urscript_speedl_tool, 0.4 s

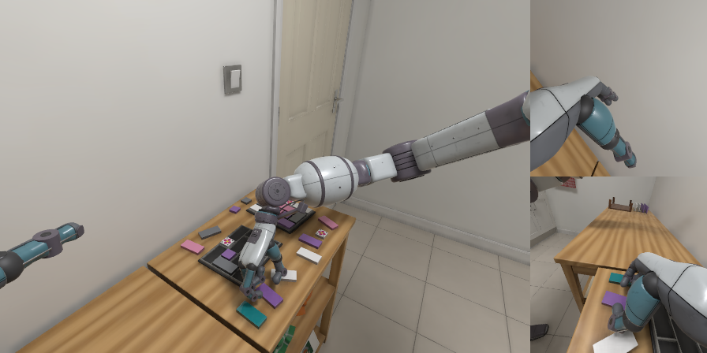R 18 571 468, 27 92 -28, -71 -1 -70, 25, tips 24 27 133, 25 90 135, 8 54 93. L -299 212 239, -5 9 99, 100 -8 6, 119, tips 21 13 152, 30 -130 154, 6 -130 154. Camera 596, 1 46 89, 100 -2 0

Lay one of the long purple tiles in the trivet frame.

speedl(in_tool([-0.015, -0.002, 0.037, 0.00, 0.00, 0.00]), a=5) # right
rq_move(221) # right
set_thumb([0.000, 0.007, 0.000]) # right
set_index([0.002, -0.022, -0.001]) # right
set_middle([0.000, 0.000, 0.000]) # right
speedl(in_tool([0.000, 0.000, 0.000, 0.00, 0.00, 0.00]), a=5) # left
rq_move(0) # left
set_thumb([0.000, 0.000, 0.000]) # left
set_index([0.000, 0.000, 0.000]) # left
set_middle([0.000, 0.000, 0.000]) # left
